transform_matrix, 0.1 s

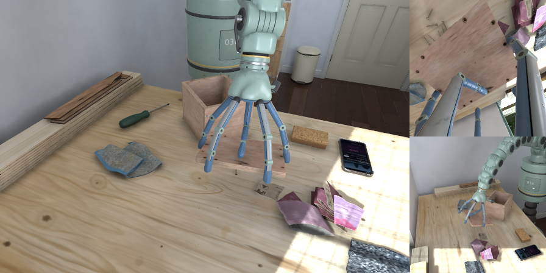R 672 -263 876, 27 -20 -94, 75 -57 34, 139, tips 0 26 169, 103 -33 188, 59 81 192, -59 81 192, -102 -33 189. Camera 1032 -508 1261, -73 31 -60, 39 92 1
matrix: 0.603 0.749 0.274 0.672 0.797 -0.569 -0.200 -0.263 0.006 0.339 -0.941 0.876; gripper: 0.139; thumb: 0.000 0.026 0.169; index: 0.103 -0.033 0.188; middle: 0.059 0.081 0.192; ring: -0.059 0.081 0.192; little: -0.102 -0.033 0.189

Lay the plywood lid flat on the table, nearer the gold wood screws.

matrix: 0.617 0.732 0.290 0.673 0.787 -0.577 -0.220 -0.324 0.006 0.364 -0.931 0.880; index: 0.088 -0.029 0.194; little: -0.087 -0.029 0.194
